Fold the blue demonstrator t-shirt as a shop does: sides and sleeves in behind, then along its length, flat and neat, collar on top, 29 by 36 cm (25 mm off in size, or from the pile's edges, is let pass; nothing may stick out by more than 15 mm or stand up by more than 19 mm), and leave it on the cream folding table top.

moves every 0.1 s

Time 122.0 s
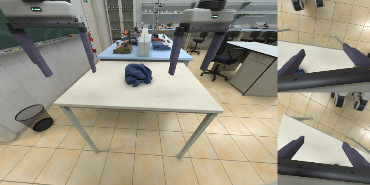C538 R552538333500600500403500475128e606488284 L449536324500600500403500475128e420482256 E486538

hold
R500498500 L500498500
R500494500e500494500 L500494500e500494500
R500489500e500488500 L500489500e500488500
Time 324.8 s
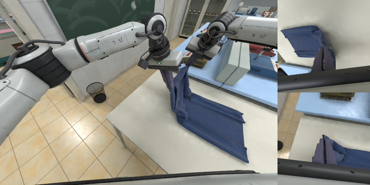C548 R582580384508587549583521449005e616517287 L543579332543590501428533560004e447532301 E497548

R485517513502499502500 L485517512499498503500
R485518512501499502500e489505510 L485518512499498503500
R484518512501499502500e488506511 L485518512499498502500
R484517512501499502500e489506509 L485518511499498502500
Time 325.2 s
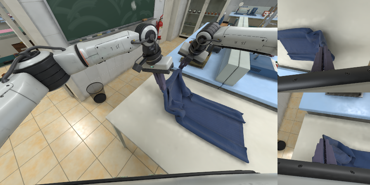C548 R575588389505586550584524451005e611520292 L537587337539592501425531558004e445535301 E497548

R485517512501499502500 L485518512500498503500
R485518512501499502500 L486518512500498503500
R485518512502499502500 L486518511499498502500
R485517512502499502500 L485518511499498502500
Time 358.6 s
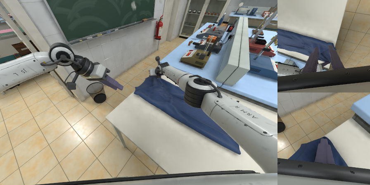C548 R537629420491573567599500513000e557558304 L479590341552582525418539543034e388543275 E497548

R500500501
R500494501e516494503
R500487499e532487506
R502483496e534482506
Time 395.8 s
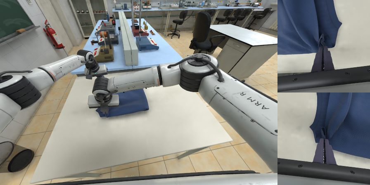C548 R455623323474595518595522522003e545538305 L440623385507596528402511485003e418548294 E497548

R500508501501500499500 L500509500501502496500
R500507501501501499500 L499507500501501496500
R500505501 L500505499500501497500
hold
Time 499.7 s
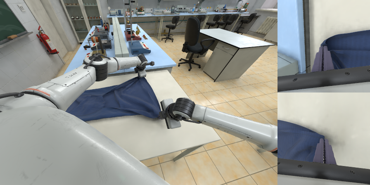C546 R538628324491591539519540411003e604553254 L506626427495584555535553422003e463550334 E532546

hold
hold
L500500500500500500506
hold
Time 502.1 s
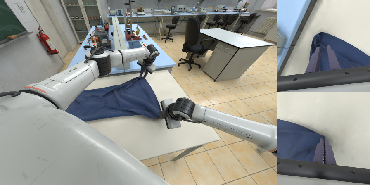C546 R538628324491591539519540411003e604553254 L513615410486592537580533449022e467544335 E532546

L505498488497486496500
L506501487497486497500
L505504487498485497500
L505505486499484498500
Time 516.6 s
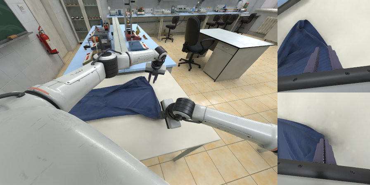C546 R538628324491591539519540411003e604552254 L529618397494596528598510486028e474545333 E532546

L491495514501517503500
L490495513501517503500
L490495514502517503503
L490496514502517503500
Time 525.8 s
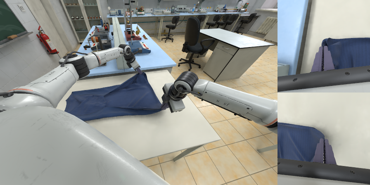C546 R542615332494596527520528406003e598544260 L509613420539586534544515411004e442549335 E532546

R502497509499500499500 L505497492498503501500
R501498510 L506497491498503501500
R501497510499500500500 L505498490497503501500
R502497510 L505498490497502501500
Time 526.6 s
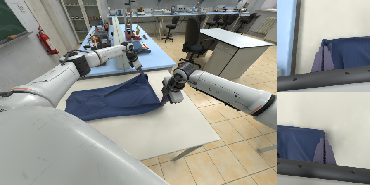C546 R543613341494597524520525405003e591543264 L514611412539589525536510407004e443547335 E532546

R501499510 L506498491498502501500
L503499494
L501500498499501500500
hold
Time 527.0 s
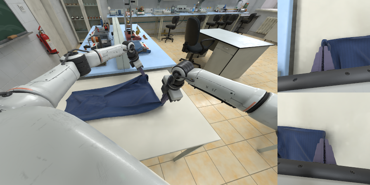C546 R543613343495597524521524405003e589543265 L515611410539590522534509406004e444546335 E532546

hold
hold
L499500500
hold
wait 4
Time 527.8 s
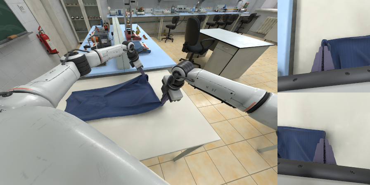C546 R543613343495597524521524405003e589543265 L515611410538590522534509406004e444546335 E532546

R500501505 L502501496499501499500
R500502510501500500500 L504502492498501499500
R500502511502500500500 L505503491498501499500
R500502510502500500500 L505503490497502499500
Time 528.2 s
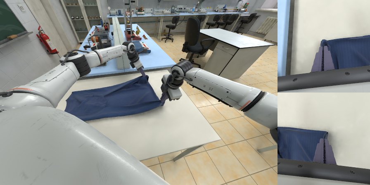C546 R543613346495597525520525405003e587543266 L516612408540590520534507406004e443547335 E532546

R500503510502500501500 L505503490497502498500
R499503510502500501500 L504504491497502498500
R500503510502500500500 L504504491497502498500
R500503510502500500500 L504503491497502499500
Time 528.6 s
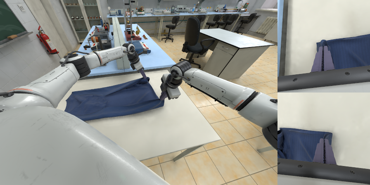C546 R543615351494596527520528406003e584544267 L518613403543589515531501405004e443548335 E532546

R499504509503500500500 L504504491498502499500
R499505509503500500500 L504506491498502498500
R499506509502500501500 L503507492497502498500
R499506508502500501500 L503507492497502499500
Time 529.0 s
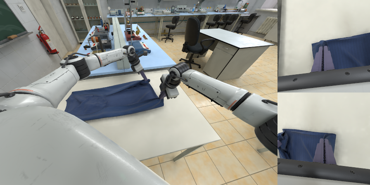C546 R542617355493595531520531407003e582546268 L520616399545589510528497404004e442550335 E532546

R499506508503500500500 L504506491497502499500
R500506508503500500500 L504506491497502499500
R500507507502500500500 L503507492497501498500
R500507507502500501500 L503508493497501498500
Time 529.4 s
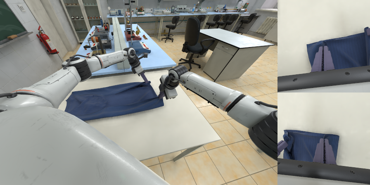C546 R542620358493594534520535408003e580548268 L522619396547588505525492404004e443552334 E532546

R499507507503500501500 L502508494498502499500
R499507506504500500500 L502508494497502500500
R500508505503500500500 L502509495497501500500
R500508504503500501500 L502509495497501499500
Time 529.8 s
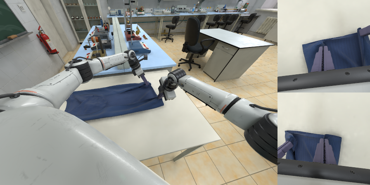C546 R542623361492592538520539410003e579550268 L523622393548588501523488403004e444554334 E532546

R499509504503500501500 L502509496497502499500
R499508504503500501500 L501508496497502499500
hold
R500501501501500500500 L500501499
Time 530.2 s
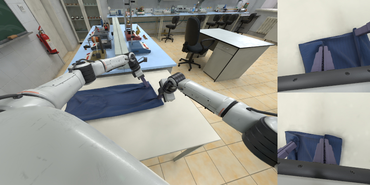C546 R541626362491591541519542411003e580552267 L523626392549587496521484403004e447555334 E532546

hold
R501501500
hold
hold
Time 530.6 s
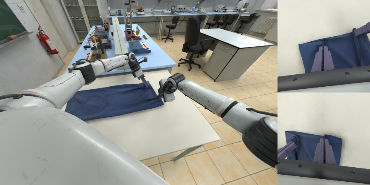C546 R542626362491591541519542412003e580552267 L523625392549587497521484403004e447555334 E532546

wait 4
R500503501
R500506502500500500510 L500501500501500501500
R499505502500500500506
R499501502500500500515 L500500499501500501500
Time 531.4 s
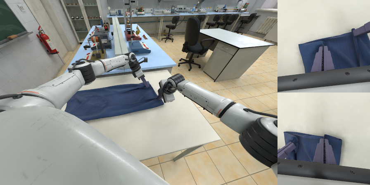C546 R542628362491591541519542411003e579553267 L523626392548588497521486403004e446555334 E532546

R499500502 L500500499501500501500
R499499502500500500506
R500494499 L501500500501500501500
R501488497500500500512 L500500499502500501500
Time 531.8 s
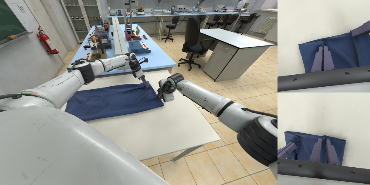C546 R541628363491591541519542411015e578553268 L523626391547588498521487403004e446555334 E532546

R502484495 L500501499504500503500
R501484493 L500502498506500505500
R503486493499500500500 L501502498507500505500
R505488492497499501505 L501502498507500506500
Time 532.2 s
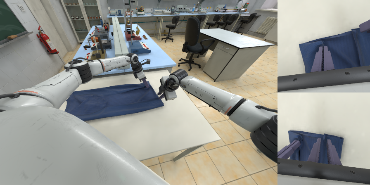C546 R542620360491591541519542411020e583549267 L523626391541591506522497402004e443554334 E532546

R506490492496499501500 L501502498507500506500
R507490492495499501500 L501502497508500506500
R508490491495499501500 L501502497508500506500
R509491491496500501504 L501502498508500505500
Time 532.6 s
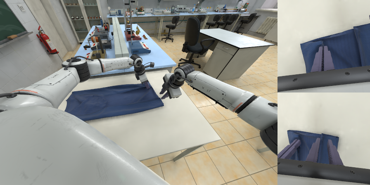C546 R545616357489593535520536409025e586547266 L524627390533593517522510403004e442552334 E532546

R509491491496500501500 L501502498507500505500
R509491491496499501500 L500501498507500506510
R510491491496499501500 L501500497504500504507
R510493491496499501500 L501500497501500501516
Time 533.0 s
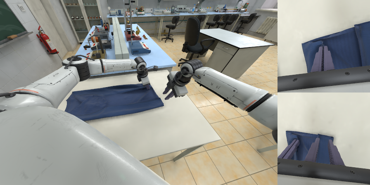C546 R549612353487595529520531407029e589544265 L524628389526593526521521404004e443551334 E532546

R506496495 L500500498
L500499498500500500513
L498493495
L496486493500500500513
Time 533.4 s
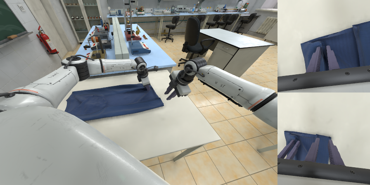C546 R551611351487595527521529407029e590544264 L524626387526593526521521404022e441550334 E532546

L495482493
L496482494
L498483500500502502500e500488502
L500485506499504504504
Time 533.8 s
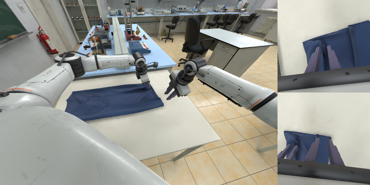C546 R551611351487595527521529407029e590544264 L522619385525593526520521404024e438546335 E532546

L502486509499505504500
L502486511499505505500
L503487513499505505500
L504487515500505504503
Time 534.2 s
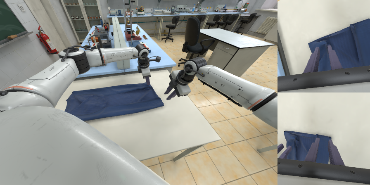C546 R551610351487595527521529407029e590544264 L523612390521595523511521403028e445543336 E532546

L504488517500504504500
L504488518500504504500
L503493511500503503500
hold
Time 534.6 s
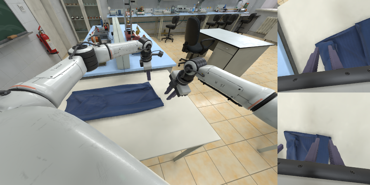C546 R551611351487595527521529407029e590544264 L525608396517596521504520402031e454540336 E532546

hold
hold
L494501499498492500503
L489502498497485499500
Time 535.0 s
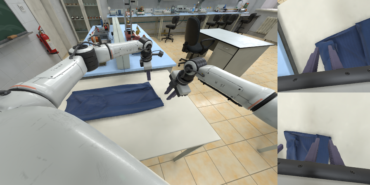C546 R551610351487595527521529407029e590544264 L524608396516597521508520402031e454540336 E532546

L487502498496483499500
L487503497496483500505
L487504497496483500500
L487504497496483500500
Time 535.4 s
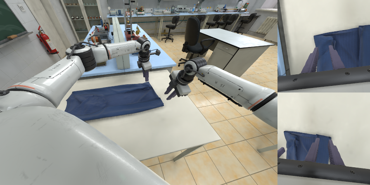C546 R551611351487595527521529407029e590544264 L518609395511598519533514407036e451540336 E532546

L487503497496483499500
L488503497496483499503
L488504497495483500500
L488504497495483500500
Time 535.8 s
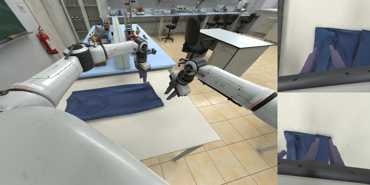C546 R551610351487595527521529407029e590544264 L512611394508599515557508418039e449541336 E532546

L488504497496483500500
L487504497496483499504
L488504497496483499500
L488504497496483500500
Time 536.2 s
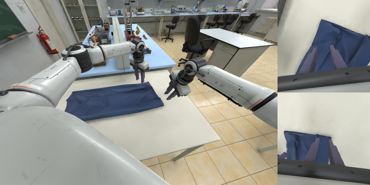C546 R551610351487595527521529407029e590544264 L507613393506599510576502435043e447542336 E532546

L488504497496483500500
L488504497496483500500
L488505497497483500500
L488506497498482500504
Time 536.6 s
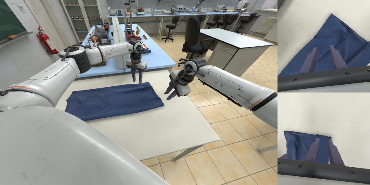C546 R551610351487595527521529407029e590544264 L502614391504600506591499458043e445542336 E532546

L487507497498482500500
L487507498498482501505
L488507498498482501500
L488507498498482501504
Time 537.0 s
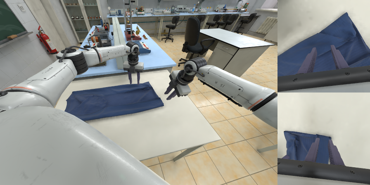C546 R551611351487595527521529407029e590544264 L496618390501600504599499484048e442544335 E532546

L488507497498482500500
L489508497498482500500
L491508498498482500500
L493509498498484501500
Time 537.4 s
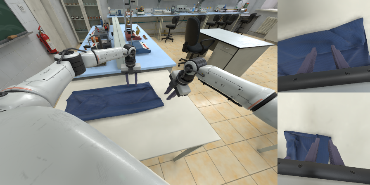C546 R551610351487595527521529407029e590544264 L491621389501600501599499512049e439545335 E532546

L497512497499490501500
L500515496
L501516495
L501515495
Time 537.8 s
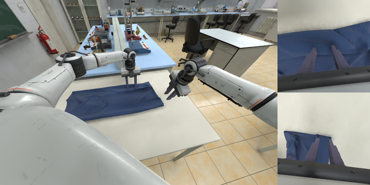C546 R551611351487595527521529407029e590544264 L491627387500600500598500521049e439548334 E532546

L501512497
L500508499
hold
hold
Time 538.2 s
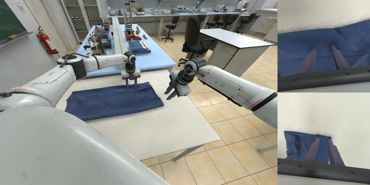C546 R551610351487595527521529407029e590544264 L491631386500600500598500521049e439549334 E532546

hold
L500502500
L500503499
L500497499
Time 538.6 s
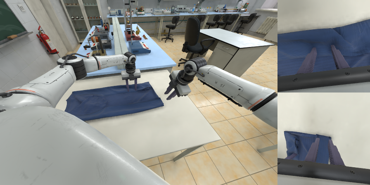C546 R551611351487595527521529407029e590544264 L491631386500600500598500521049e439549334 E532546

L500489500
L500483500
L502482500500500500497
L513485502
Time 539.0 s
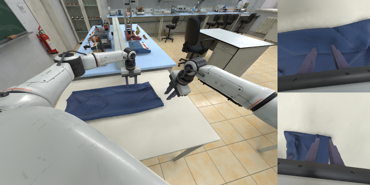C546 R551610351487595527521529407029e590544264 L492624386500600500598500521049e438547334 E532546

L525488505500500500494
L533491506
L536493506500500500496
L537497506501500500500
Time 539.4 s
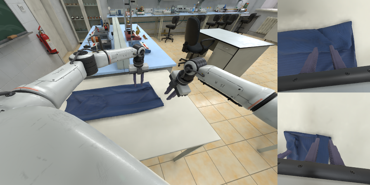C546 R551611351487595527521529407029e590544264 L504621389500600500598500521039e452546336 E532546

L536501506503500500496
L533504506504500501500
L527505505504500501500
L517509501
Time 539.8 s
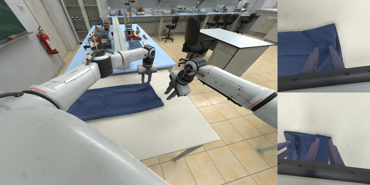C546 R551611351487595527521529407029e590544264 L520622391499600505598500521035e468546334 E532546

L506514498
L500516497
L500515497
L500512498
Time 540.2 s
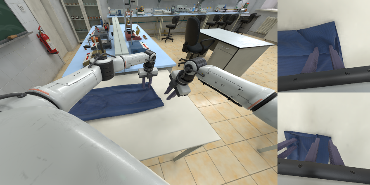C546 R551610351487595527521529407029e590544264 L520629390499600505598500521035e469549333 E532546

L501508499
L501506500
L500504499
L500497499
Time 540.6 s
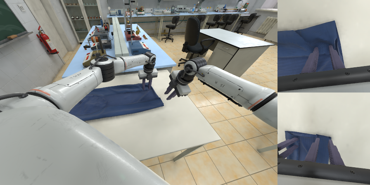C546 R551611351487595527521529407029e590544264 L520631390499600505598500521035e470550333 E532546

L500490500
L500484500
L500482501
L502483504502499500500
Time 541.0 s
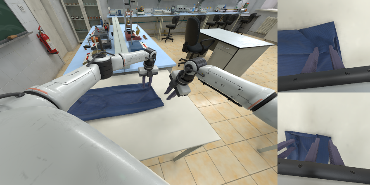C546 R551611351487595527521529407029e590544264 L520624390499600505598500521035e468548334 E532546

L506484508504498501503
L509484512505497501500
L510485513506498501504
L511485515506498501500
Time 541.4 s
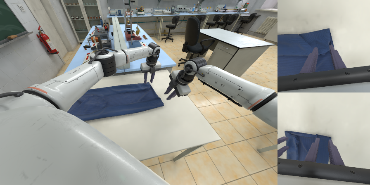C546 R551611351487595527521529407029e590544264 L524617395497599513597500525039e472544333 E532546

L511486515505498501500
L508491510503499500500
hold
hold
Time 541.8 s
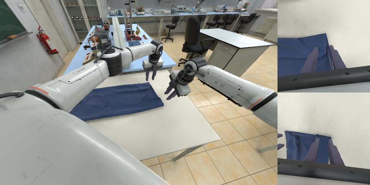C546 R551610351487595527521529407029e590544264 L527614398497599517597499526039e479542331 E532546

hold
hold
L497501500500499500500 B500500498
R502500499500501500500 L495500501 B500500495
R505500498 L495500501 B500500492
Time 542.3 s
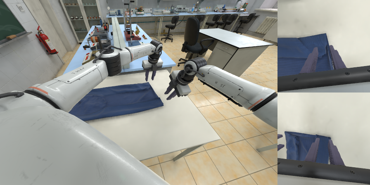C546 R551610351487595527520529407029e591544264 L526614398497599517596499527039e478542332 E532546

R507500497500501500500 L495500500500499500500 B500500489
R506500497500501500500 L492500501 B500500486
R505500498500501500500 L488500502500498500500 B500500485
R504500499500501500500 L486500502500497500500 B500500485
